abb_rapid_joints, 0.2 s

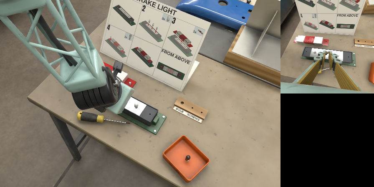R joints 29 35 132 -67 -25 -138, 694 -215 130, 51 16 -85, 3 -99 -17, 14. Torso joints 148. Camera 286 -509 890, 49 26 -83, 51 -86 3
MoveAbsJ [28.7,34.9,131.6,-67.5,-24.7,-137.6], vmax, fine, tool0;
g_MoveTo 14.3;
Set_torso [147.8];

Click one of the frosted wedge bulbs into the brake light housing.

MoveAbsJ [26.2,34.5,131.6,-64.0,-21.8,-149.7], vmax, fine, tool0;
g_MoveTo 8.8;
